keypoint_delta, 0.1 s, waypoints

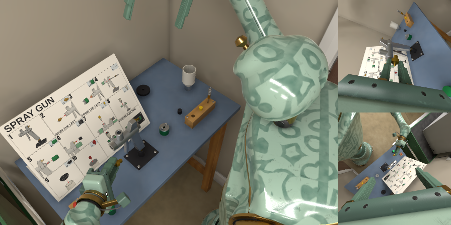R -31 351 539, -28 90 -34, -87 -39 -31, 110. L -158 724 395, 20 32 93, 9 94 -34, 19. Base. Camera 905, 0 78 63, 100 0 0

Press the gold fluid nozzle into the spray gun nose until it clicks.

R500501501499500500500499499 L492497506487468515482506500 B500500500
